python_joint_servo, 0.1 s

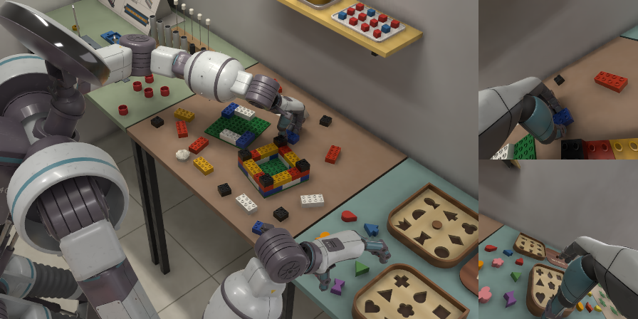R joints 38 31 33 133 38 -90 4, 598 -497 187, 37 -4 -93, 92 -11 38, 119, tips 21 -14 152, 30 130 154, 6 130 155. L joints 100 37 -77 100 36 -87 81, 825 131 24, 0 1 -100, -93 -36 -1, 27, tips 21 -35 153, 30 -82 155, 5 -82 154. Torso joints 378. Base. Camera 4 -1107 1281, 34 65 -68, 89 -46 -1
right.servo_j([0.659, 0.534, 0.584, 2.326, 0.669, -1.574, 0.065])
right.gripper.move(0.119)
right.move_thumb(0.021, -0.014, 0.152)
right.move_index(0.030, 0.130, 0.154)
right.move_middle(0.006, 0.130, 0.155)
left.servo_j([1.738, 0.651, -1.346, 1.741, 0.628, -1.511, 1.418])
left.gripper.move(0.027)
left.move_thumb(0.021, -0.035, 0.153)
left.move_index(0.030, -0.082, 0.155)
left.move_middle(0.005, -0.082, 0.154)
torso.move(0.378)
base.move(0.000, 0.000, 0.000)

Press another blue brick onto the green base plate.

left.gripper.move(0.011)
left.move_thumb(0.024, -0.060, 0.145)
left.move_index(0.030, -0.067, 0.150)
left.move_middle(0.007, -0.075, 0.151)
